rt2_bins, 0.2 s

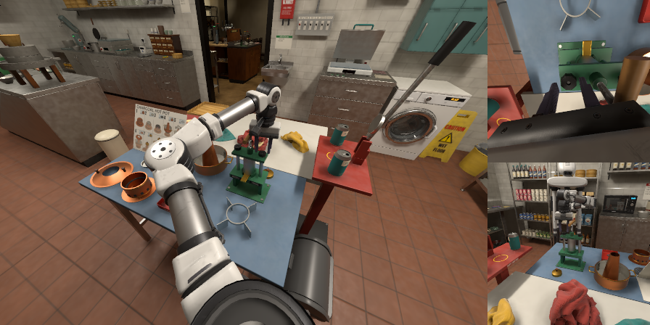R 804 -1 273, 0 0 -100, 12 99 0, 40. Base. Head 7 41. Camera 254 10 675, 75 9 -66, 12 -99 0

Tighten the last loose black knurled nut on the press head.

0 124 129 150 128 128 128 163 128 128 128 128 128
